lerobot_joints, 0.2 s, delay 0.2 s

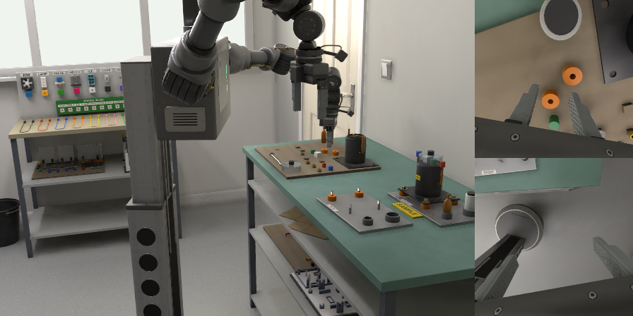R joints -28 139 49 131 -65 36 141, 390 -300 392, 0 0 -100, 50 -87 0, 110. L joints 85 57 -117 50 -63 17 78, 501 652 57, 0 -1 -100, -18 -98 1, 44. Torso joints 830. Base. Camera 360 -1677 666, -11 95 -28, 99 10 -3
{"right_j1.pos": -28.0, "right_j2.pos": 139.3, "right_j3.pos": 49.3, "right_j4.pos": 130.5, "right_j5.pos": -65.4, "right_j6.pos": 36.3, "right_j7.pos": 141.4, "right_grip.pos": 100, "left_j1.pos": 84.9, "left_j2.pos": 57.0, "left_j3.pos": -117.0, "left_j4.pos": 50.2, "left_j5.pos": -63.4, "left_j6.pos": 17.5, "left_j7.pos": 77.8, "left_grip.pos": 40, "t1.pos": 829.6, "forward.pos": 0.0, "left.pos": 0.0, "turn_left.pos": 0.0}

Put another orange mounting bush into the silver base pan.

{"right_j1.pos": -28.0, "right_j2.pos": 139.4, "right_j3.pos": 49.3, "right_j4.pos": 130.4, "right_j5.pos": -65.4, "right_j6.pos": 36.3, "right_j7.pos": 141.4, "right_grip.pos": 100, "left_j1.pos": 84.6, "left_j2.pos": 57.5, "left_j3.pos": -116.8, "left_j4.pos": 51.0, "left_j5.pos": -63.0, "left_j6.pos": 16.9, "left_j7.pos": 77.9, "left_grip.pos": 40, "t1.pos": 829.6, "forward.pos": 0.0, "left.pos": 0.0, "turn_left.pos": 0.0}
